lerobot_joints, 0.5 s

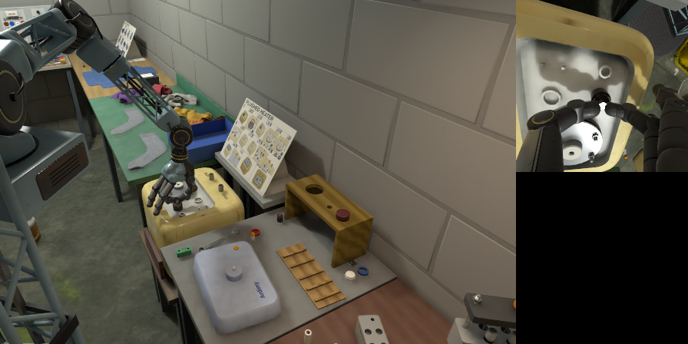R joints -21 84 -37 95 79 45 157, 619 -81 32, -13 11 -99, -75 65 17, 6, tips 0 -15 158, 30 95 177, 0 14 159, -30 94 176. Torso joints 821. Camera -456 -644 878, 83 19 -52, 23 -97 0
{"j1.pos": -20.7, "j2.pos": 84.2, "j3.pos": -37.1, "j4.pos": 95.1, "j5.pos": 78.7, "j6.pos": 45.2, "j7.pos": 157.2, "grip.pos": 4, "thumb_x.pos": 0.0, "thumb_y.pos": -14.8, "thumb_z.pos": 157.6, "index_x.pos": 30.3, "index_y.pos": 94.6, "index_z.pos": 176.6, "middle_x.pos": 0.0, "middle_y.pos": 14.4, "middle_z.pos": 159.4, "ring_x.pos": -30.3, "ring_y.pos": 94.5, "ring_z.pos": 176.2, "t1.pos": 820.9}

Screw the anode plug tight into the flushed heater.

{"j1.pos": -22.0, "j2.pos": 84.4, "j3.pos": -37.2, "j4.pos": 94.7, "j5.pos": 74.5, "j6.pos": 44.1, "j7.pos": 143.5, "grip.pos": 5, "thumb_x.pos": 0.0, "thumb_y.pos": -15.9, "thumb_z.pos": 157.6, "index_x.pos": 30.3, "index_y.pos": 94.5, "index_z.pos": 176.7, "middle_x.pos": 0.0, "middle_y.pos": 15.3, "middle_z.pos": 159.5, "ring_x.pos": -30.3, "ring_y.pos": 94.8, "ring_z.pos": 175.9, "t1.pos": 821.6}
